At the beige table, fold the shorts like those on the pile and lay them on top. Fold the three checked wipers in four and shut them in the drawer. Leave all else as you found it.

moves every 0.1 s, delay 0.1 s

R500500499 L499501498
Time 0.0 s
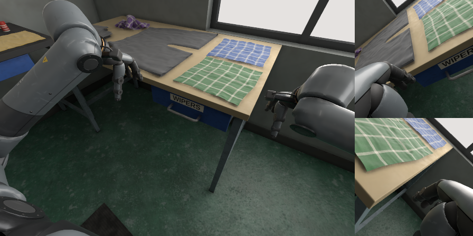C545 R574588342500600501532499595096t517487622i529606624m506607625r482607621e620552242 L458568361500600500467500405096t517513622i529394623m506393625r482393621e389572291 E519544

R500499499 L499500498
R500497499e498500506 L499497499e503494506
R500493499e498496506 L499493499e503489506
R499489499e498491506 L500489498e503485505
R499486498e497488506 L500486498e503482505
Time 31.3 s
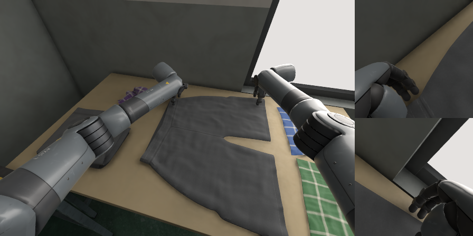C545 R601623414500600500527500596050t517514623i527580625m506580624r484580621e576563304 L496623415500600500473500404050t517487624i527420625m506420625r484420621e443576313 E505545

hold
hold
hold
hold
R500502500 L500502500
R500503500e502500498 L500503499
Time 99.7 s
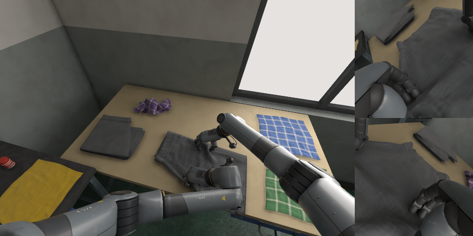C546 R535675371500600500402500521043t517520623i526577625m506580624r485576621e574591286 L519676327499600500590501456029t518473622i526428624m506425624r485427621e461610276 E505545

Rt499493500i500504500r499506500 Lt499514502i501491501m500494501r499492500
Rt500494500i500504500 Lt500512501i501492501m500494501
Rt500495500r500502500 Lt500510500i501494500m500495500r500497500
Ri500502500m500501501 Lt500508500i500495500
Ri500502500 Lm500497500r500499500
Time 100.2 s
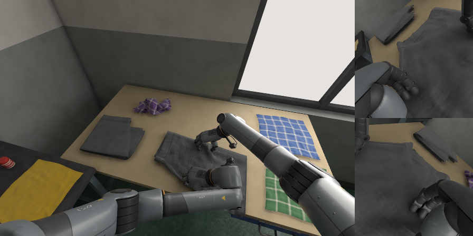C546 R535675371500600500402500521052t517512623i527581625m506581624r484581621e574591286 L519676327499600500590501456050t517486624i527420625m506419625r484420621e461609277 E505545

Rt500501500i500500501r500497500 Lt500498500i500499500m500499500r500503500
Rt500508500i500496500m500499500r501494500 Lt501491499i500504500m500502500r500505500
Rt501513499i499493499m500497499 Lt501484499i499508500m500504500
Rt501516498i499491499m500496499 Lt502479497i499511499m500506500
R501500496t501516498i499491499m500494500r500497500 Lt501481496i499512498m500507499r500503500
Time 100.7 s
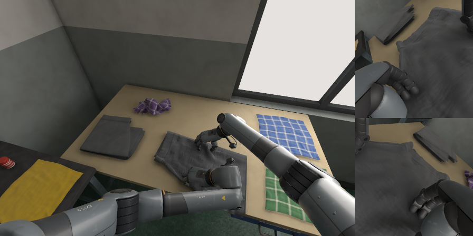C546 R535675371500600500402500521042t517520623i526577624m506579624r485576621e574591286 L519676327499600500590500456041t517479623i526423625m506421624r485424621e461609277 E505545

Rt500510499m500494500r500496500 Lt501489498m500506500r500506500e504493507
Rt500503500m500495500r501494500 Lt500498500i500504500m500504500r501507500
Rt500499501m500496500r501494500 Lt500504502
Rt500497501r500495500 Lt499505502m500502501r500504500
Ri500499500
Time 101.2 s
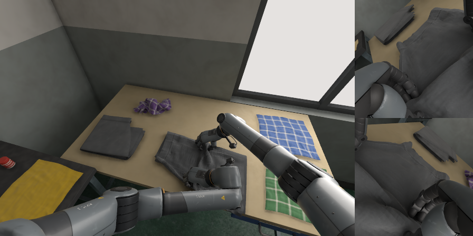C546 R535676371499600500402500521025t518530622i526570624m506573624r485570621e574591286 L519676327499600500590501456021t518467621i526431624m506427624r485431621e461609278 E505545

R501499495t499495501i500501501m500500501r500501500 Lt499506501i500498500m500500501r500499500e504494508
Rt499493501i500503501m500502501r500505500 Lt500509501i500496501m500498500r500495500
Rt499492501i500504501r499506500 Lt500510501i500495501r499494500
Rt500493500i500504500m500502500 Lt500509501i500495501m500498500
Rt500494500m500502500 Lt500507501r500497500
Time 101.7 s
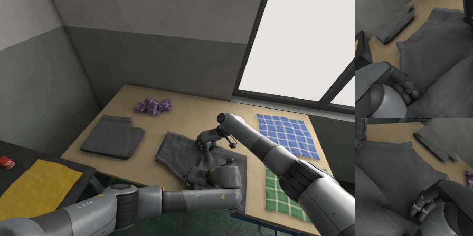C546 R535675371500600500402500521033t517523623i526572625m506573624r485572621e574591286 L519676327499600500590501456031t517476623i526429624m506427624r485428621e461608280 E505545

Ri500503500 L499503499t500506500i500496500
Rt500497500
Rt500501500i500501500r500497500 Lt500499500i500499500r500503500
Rt500508499i500496500m500498500r500495500 Lt500492500i500503500m500501500r501506500e504494506
Rt501516498i499492499m500496500 Lt501485498i499507499m500503499
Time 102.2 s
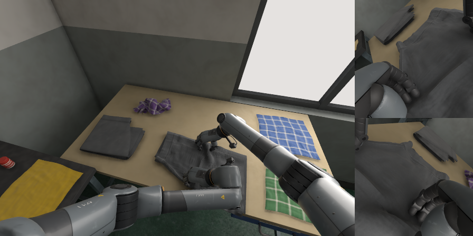C546 R535675371500600500402500521039t517519623i526574624m506574624r485573621e574591286 L519676327499600500590500456039t517482623i526426624m506426624r485426621e460608280 E505545

Rt502520496i499490498m500495499 Lt501479495i499511498m500505499
Rt501514497m500495499r500497500 Lt501486497r500502500
Rt500507498i500495499m500495499r500495500 Lm500504500r500503500
Rt500500501i500498500m500497500 Lt500499500i500502500r500503500
Rt500502500i500496500m500497500r500496500 Lt500497500i500503500m500504500r500504500
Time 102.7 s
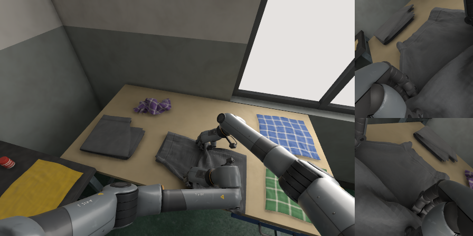C546 R535676371500600500402500521013t518537620i525565623m506568623r486567621e574591286 L519676327499600500590500456013t518463620i525436623m506431623r486433621e460607280 E505545

Rt500502500r500497500 Lt500498500e505493507
Rt500507498i499494499m500496500r500497500 Lt501493498i499506499m500504500r500503500
Rm500496500r500497500 Lt501493498i499507499m500504500r500503500
Rt500505499r500497500 Lt500494498i500505499
R501499495t501509497i499493498m500496499r500497500 Lt501492497i499507498m500504499r500503500
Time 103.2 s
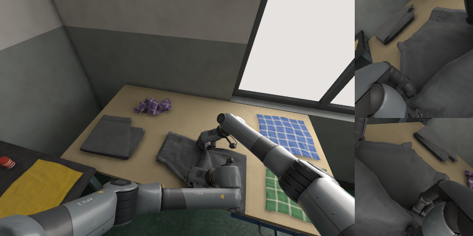C546 R535676371500600500402500521008t517539621i525562623m506564623r486563621e574591286 L519676327499600500590501456007t518460620i525439623m506436623r486437621e460607282 E505545

Ri499492498
Rt502515494i499489497m500495498r500498499 Lt502487495i499510497m500504499
Rt502517493i499488496m500494498r500498499 Lt502484494i499512497m500505499r500501500
Rt502517493i499487496m500494498 Lt502483493i499512496r500501500
Rt503518492m500494498r500498500 Lt502483493i499513495m500506498r500502500
Ri499486495m500493498r500497500 Lt502482493i499514495r500503500
R501500496i499486495 Lm500506498
Rt503519492 Lt502482492i499515495m500506498
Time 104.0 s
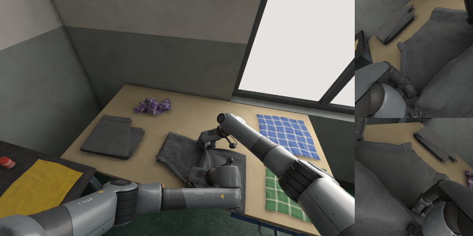C546 R535675371499600500402500521004t517540621i525561624m506561623r486560621e574591286 L519676327499600500590501456002t518459621i525440624m506439623r486442621e460607282 E505545

R501500495m500493498r500497499 L499502499t502481492m500507498r500502500
Ri499486495 Li499516494
Ri499485495m500492497
Rt503520491r500497500 Lt503480491i499516494m500507497r500502499
hold
Li499517494
hold
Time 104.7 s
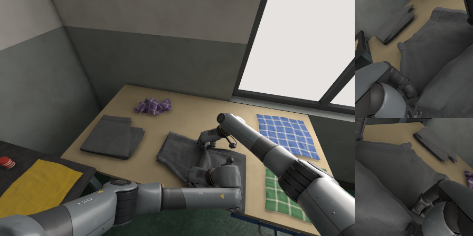C546 R535675371499600500402499521004t517540621i525560624m506560624r487557622e574591286 L519675327500600500590500456002t518459621i525440625m506440624r487444621e460607282 E505545

Rt503521491
Ri499485494m500492497 Lm500508497
hold
R501499495 L499502498
R501494495e481486511 L499496498t503479491r500502500e505489504
R501486495r500497499e479477512 L499488499e505480504
R501476496e482472511 L499479499i499517493e506474503
R500470494e487472509 L499474498e504474503
